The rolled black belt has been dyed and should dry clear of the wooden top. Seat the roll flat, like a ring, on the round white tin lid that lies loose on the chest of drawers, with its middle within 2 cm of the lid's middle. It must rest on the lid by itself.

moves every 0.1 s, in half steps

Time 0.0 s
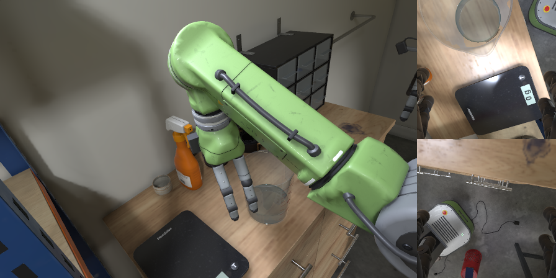C535 R615587387488599503559505580126t518426647i518574647m482574647r482426647e649558320 L497587341506599510530508405126t518574647i518426647m482426647r482574647e547553285

R502498497 L502498497t500499500i500501500m500501500r500499500
L502490501t500494500i500506500m500506500r500494500
L502478508t500488500i500512500m500512500r500488500
L501464522501504505500t500489500i500511500m500511500r500488500
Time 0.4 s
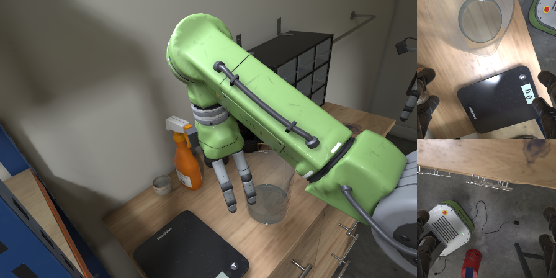C535 R615587387488599503559505580126t518426647i518574647m482574647r482426647e648558320 L497585342505599510530508405113t518565647i518435647m482435647r482565647e547552286

L504454537503510511500t500491500i500511500m500511500r500489500
R504498498 L507454548503516515500t500494500i500511500m500511500r500489500
L509458556502520520500t500495500i500511500m500511500r500489500
L513466561503522523500t500495500i500511500m500511500r500489500
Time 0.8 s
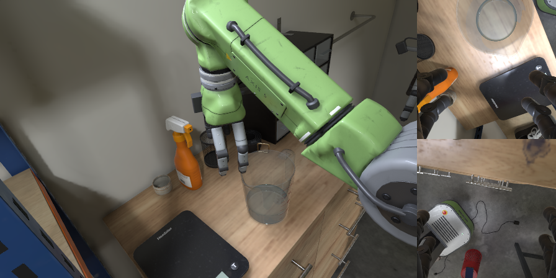C535 R615587387488599503559505580126t518426647i518574647m482574647r482426647e649558320 L498576354494599512516512402092t518556647i518448647m482448647r482551647e546547292

L516474563505522524500t500493500i500511500m500511500r500489500
L518484564506522522500t500492500i500511500m500511500r500489500
L520492565506522522500t500492500i500512500m500511500r500488500
L523498564505522524500t500491500i500512500m500512500r500488500
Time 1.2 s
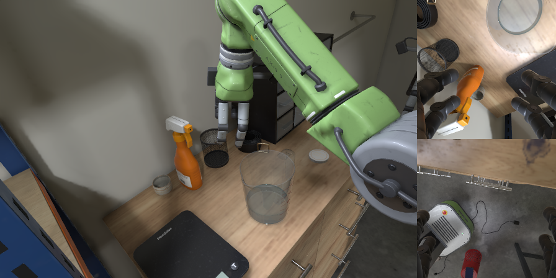C535 R615587387488599503559505580126t518426647i518574647m482574647r482426647e648558320 L501573369480597516498516401069t518547647i518462647m482461647r482538647e549550300

L528504563505522524500t500491500i500512500m500512500r500488500e524522526
L529512561506522525500t500491500i500505500m500505500r500495500e527522518
Re501498503 L530518559507522523500t500489500i500505500m500506500r500495500e527530518
L532524556506522522500t500488500
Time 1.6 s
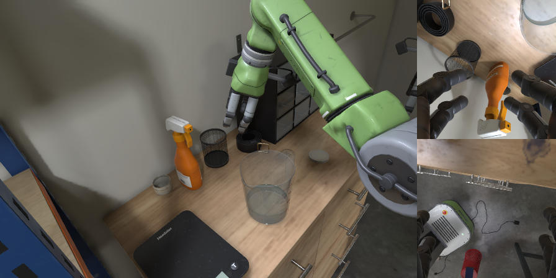C535 R616587387488599503559505580126t518426647i518574647m482574647r482426647e649558320 L507576383468592524478517404048t518534647i518470647m482470647r482529647e554554305

L533530554505522524500t500491498i500516496m500516496r500484496
L532536551505522524500t500498500i500502500m500501500r500499500
L535540548506522522500t500495499i500506499m500505499r500495499
L534546541506522522500t500499500i500494501m500494501r500506501
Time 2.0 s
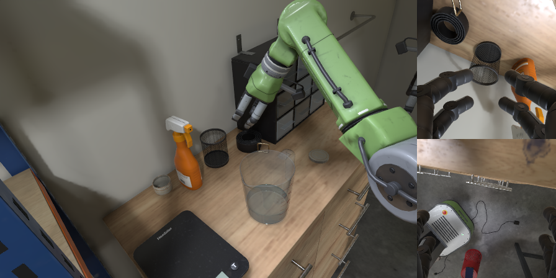C535 R615587387488599503559505580126t518426647i518574647m482574647r482426647e648558320 L513584395457584532460515409033t518527646i518477646m482477646r482523646e560562307

L532550537505522524500
L529554533505520519500t500502501
L525558529504514514500
L518552520502508508500
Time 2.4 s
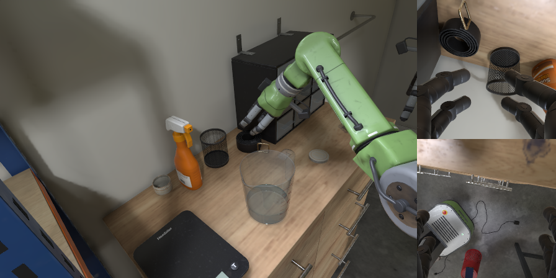C535 R616587387488599503559505580126t518426647i518574647m482574647r482426647e648558320 L519596402451578539448510415039t518528647i518473646m482473646r482527646e565570306

L512540512502504504500
L507526504
hold
hold
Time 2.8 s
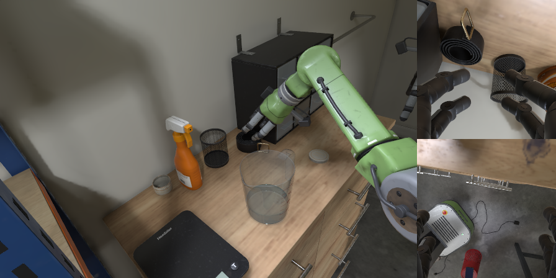C535 R615587387488599503559505580126t518426647i518574647m482574647r482426647e648558320 L520600404451577541447511416039t518528647i518473646m482473646r482527646e566573305

hold
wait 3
L502496497
L503496495
hold
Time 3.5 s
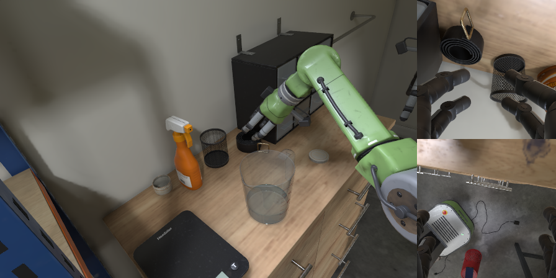C535 R615587387488599503559505580126t518426647i518574647m482574647r482426647e648558320 L520600404451577541447511416039t518528647i518473646m482473646r482527646e566573305

hold
L501498498
L498508503
L492518509
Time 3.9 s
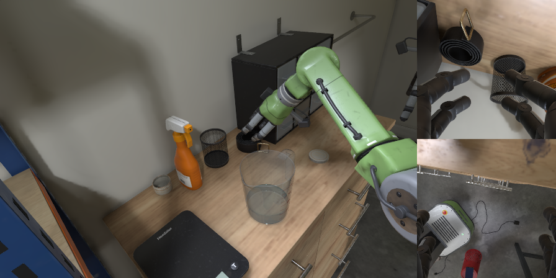C535 R615587387488599503559505580126t518426647i518574647m482574647r482426647e648558320 L519602404451577541447511416039t518528647i518473646m482473646r482527646e565573305

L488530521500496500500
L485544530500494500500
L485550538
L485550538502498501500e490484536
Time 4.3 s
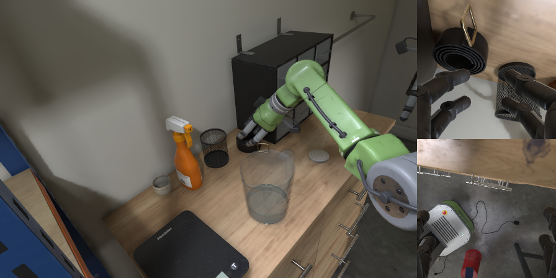C535 R615587387488599503559505580126t518426647i518574647m482574647r482426647e648558320 L515612412450578539450510414039t518528647i518473646m482473646r482527646e564572311

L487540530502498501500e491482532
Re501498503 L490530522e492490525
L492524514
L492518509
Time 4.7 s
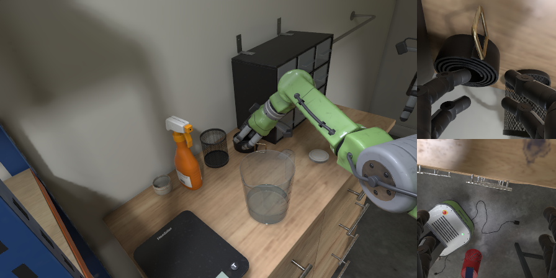C535 R616587387488599503559505580126t518426647i518574647m482574647r482426647e649558320 L512618417449577539450511414037t518528647i518475645m482473646r482527646e562570317

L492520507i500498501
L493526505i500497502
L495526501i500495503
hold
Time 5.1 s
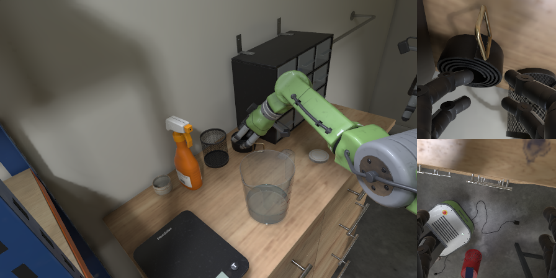C535 R616587387488599503559505580126t518426647i518574647m482574647r482426647e648558320 L511618419450576540450512414034t518528647i518477644m482473646r482527646e561569318

Li500492504
Li500491505
L500522493i500489505
L500514493i500488505
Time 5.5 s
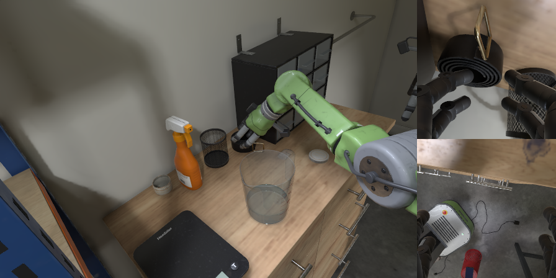C535 R616587387488599503559505580126t518426647i518574647m482574647r482426647e648558320 L511618418450577540450512414035t518528647i518477645m482473646r482527646e561569318

L501504491i500488505
L505502487i500488504
L509504477i500490503
L512506468496500500500
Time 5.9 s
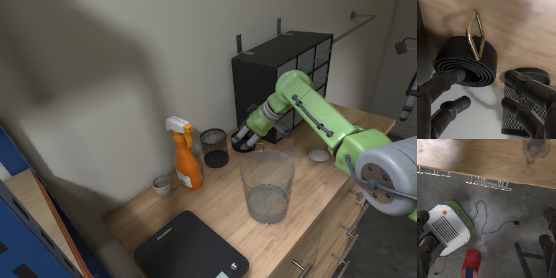C535 R615588388488599503559505580126t518426647i518574647m482574647r482426647e648558320 L512617416450577540450512414047t518528647i518465649m482473646r482527646e561570316

L515506462494500499500i500497500
L514504460488500497500i500502499
L512504460484500495500i500506499
L510504464481500493500i500509499
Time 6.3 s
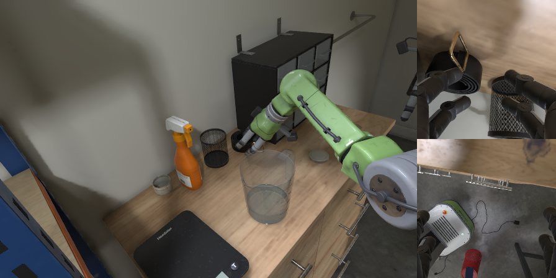C535 R616587387488599503559505580126t518426647i518574647m482574647r482426647e649558320 L514618408453581533450507414048t518528647i518464649m482473646r482527646e562572312

L507500465481502493500i500508498
L507500465481502493500i500508498
L508498463483500493500i500507498
L509496468487500495500i500506499
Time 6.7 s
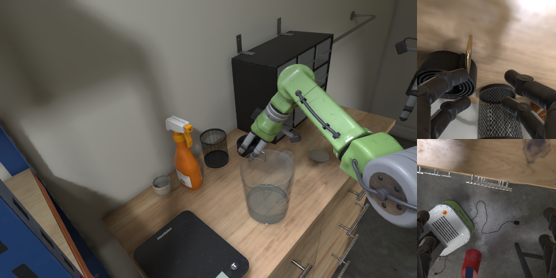C535 R615587387488599503559505580126t518426647i518574647m482574647r482426647e648558320 L516618400457587523450499414039t518528647i518472647m482473646r482527646e562570311

L507496476492500498500t500502499i500501499m500497500r500504500
L505492487t500505500i500496500m500494501r500506501
L506486494t500502500i500497500m500497501r500503501
L507480500500502500500t500506500i500492500m500494500r500506500
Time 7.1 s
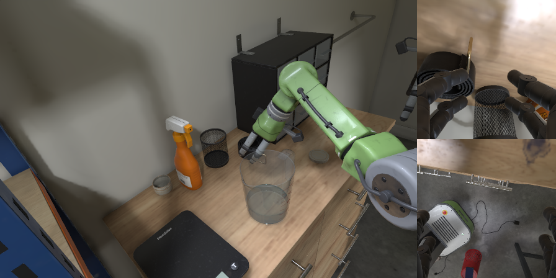C535 R615587387488599503559505580126t518426647i518574647m482574647r482426647e648558320 L517616398458588522449497414045t518531647i518471646m482469647r482531647e562570310

L509480501500506500500t500510500i500488500m500490500r500510500
L513482501499510497500t500515500i500483501m500485500r500515500
L516484500500510496500t500517500i500482500m500482500r500518500
L516486500500510496500t500517500i500481500m500481500r500518500
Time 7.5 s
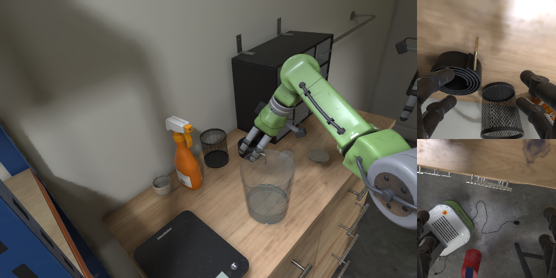C535 R615587387488599503559505580126t518426647i518574647m482574647r482426647e648558320 L519613399461589524443498418081t518549647i518452647m482452647r482548647e562569309

L515486502501512498500t500514500i500485500m500485500r500515500
L515486502501512498500i500491500
L518488501500512496500m500496499r500504499
L518490501499508497500
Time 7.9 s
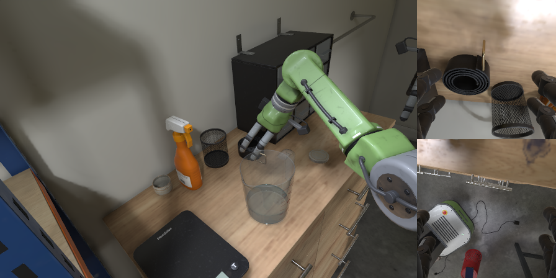C535 R615587387488599503559505580126t518426647i518574647m482574647r482426647e648558320 L523610400466590528436499423104t518560647i518440647m482440647r482560647e563568308

L515492502501506498500
L509494501
hold
hold
hold
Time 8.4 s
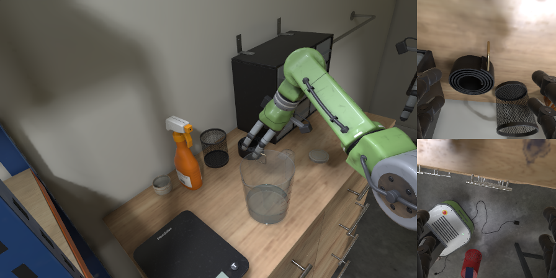C535 R615587387488599503559505580126t518426647i518574647m482574647r482426647e648558320 L524610400467590529435500424104t518560647i518440647m482440646r482560646e563568308

L498502508502502501500
L493508519502506504500
L489520531504512505500
L485534538508516507500
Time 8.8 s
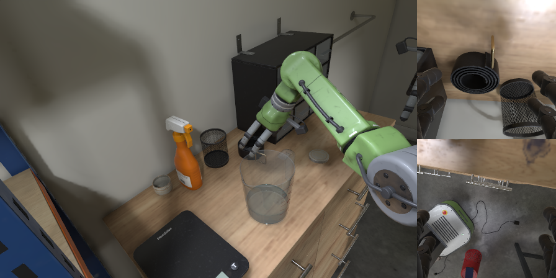C535 R616587387488599503559505580126t518426647i518574647m482574647r482426647e648558320 L522612405466589531431500427104t518560647i518440647m482440646r482560646e562568311

L484542535508514507500
L486544529504508505500
L489536519503504502500
L491528511
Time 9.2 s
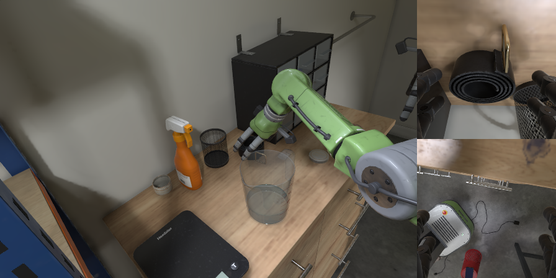C535 R615587387488599503559505580126t518426647i518574647m482574647r482426647e649558320 L519622412466587536427499432104t518560647i518440647m482440646r482560646e560570314

L493522508
L494516506
L497508501
hold
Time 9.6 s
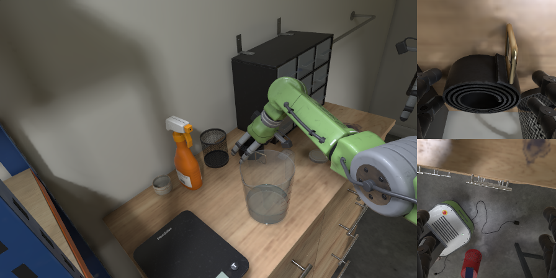C535 R615587387488599503559505580126t518426647i518574647m482574647r482426647e649558320 L517626414466587537427500432104t518560647i518440647m482440646r482560646e559570316

hold
Lt500496499i500502499m500504500r500496500
Lt500494499i500504499m500506500r500494500
Lt500495500i500504500m500506500r500494500
Li500506500m500506500r500494500
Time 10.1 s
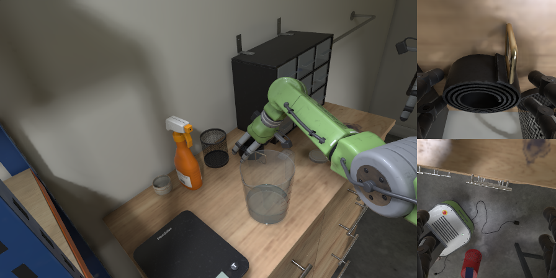C535 R615587387488599503559505580126t518426647i518574647m482574647r482426647e649558320 L517626414466586537427500432095t518555646i518444646m482445646r482555646e559570315

Lt500499500i500506500m500506500r500494500
Lt500498500i500505500m500501500r500494500
Lt500497500i500506500r500494500
Lt500497500i500506500r500494500
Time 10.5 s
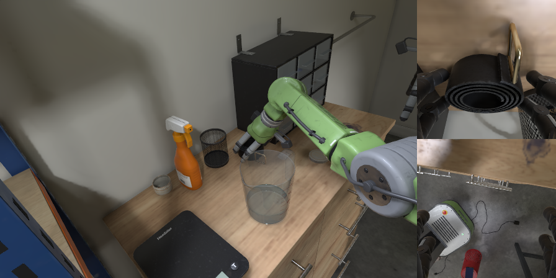C535 R615587387488599503559505580126t518426647i518574647m482574647r482426647e649558320 L517626414466586537427500432087t518553646i518449646m482448646r482548646e559570315

Lt500496500i500501500r500494500
Lt500496500r500494500
Lt500496500i500498500r500500501
Lt500496500r500501500
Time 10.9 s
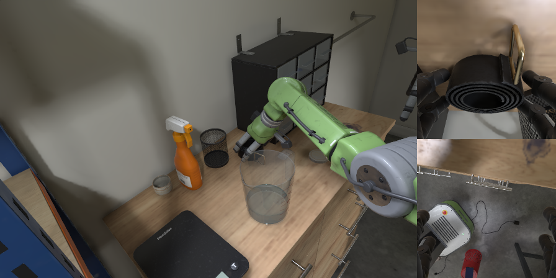C535 R615587387488599503559505580126t518426647i518574647m482574647r482426647e648558320 L517626414466586537427500432082t518548646i518450646m482447646r482544646e559570315

Lt500497500r500501500
Lt500497500
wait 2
Lt500503500i500501500m500501500r500499500
Lt500496500i500512500m500512500r500489499
Lt500488499i500523499m500523499r500478498
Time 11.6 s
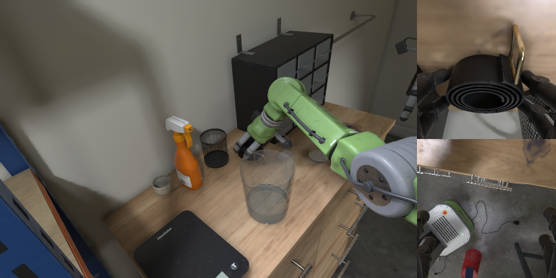C535 R615587387488599503559505580126t518426647i518574647m482574647r482426647e649558320 L517626414466586537427500432078t518545646i518451646m482450646r482544646e559570315

Lt500482498i500529497m500529497r500472495
L502496497m500526498r500472495
L504486493
L510474487
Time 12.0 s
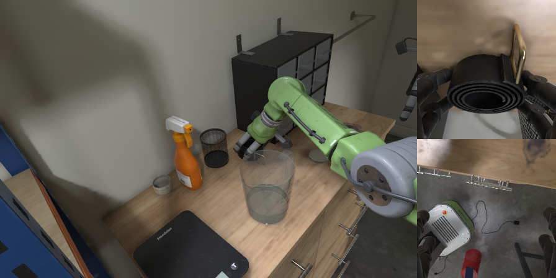C535 R615587387488599503559505580126t518426647i518574647m482574647r482426647e648558320 L517625413466587537426500432074t519544646i518453647m482453647r482543646e560570315

L522460474
L537456461500502500500
L551460456500510500500
L561468455499518502500
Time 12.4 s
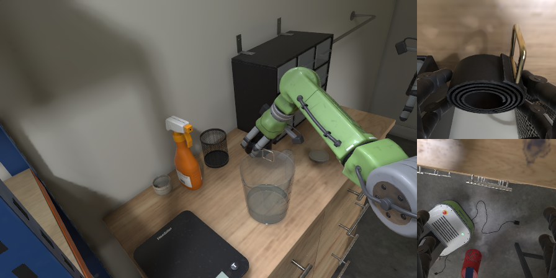C535 R615587387488599503559505580126t518426647i518574647m482574647r482426647e649558320 L524617406467586539424500435074t519544646i518453647m482453647r482543646e563573307

L570478460497520501500e525508457
L575486470498522499500e523506465
L580492482500524500500e521508473
L583496488500526500500e521510480
